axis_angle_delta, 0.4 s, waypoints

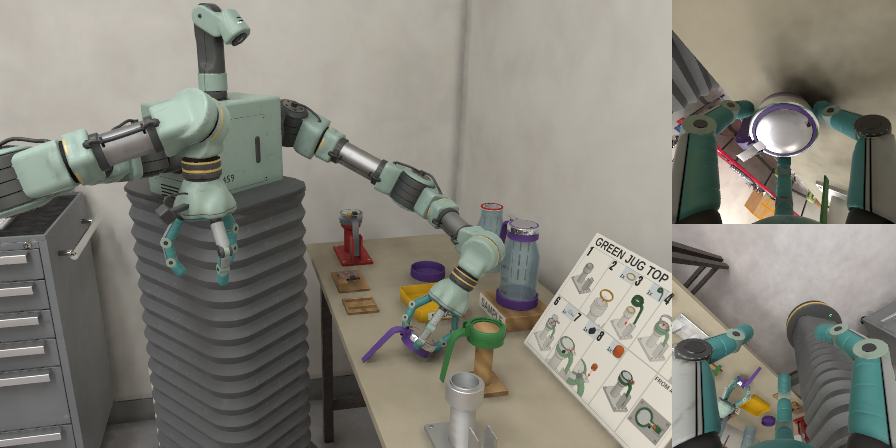R 388 -331 340, 0 0 -100, -96 28 0, 78, tips 0 -47 146, 41 24 146, -40 24 146. L 513 135 43, -36 -43 -83, 53 63 -56, 76, tips 0 46 147, 40 -23 147, -40 -23 147. Base. Camera 1096 -876 707, -60 73 -32, 78 63 -1

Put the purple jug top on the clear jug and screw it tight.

right position: 0.0 0.0 0.0; gripper: 7.8; thumb: 0.0 0.0 0.0; index: 0.0 0.0 0.0; middle: 0.0 0.0 0.0
left position: 0.0 0.0 0.0; gripper: 5.4; thumb: 0.0 -2.6 -0.7; index: -3.2 1.8 -1.1; middle: 3.1 1.8 -1.1
base: 0.0 0.0 0.0
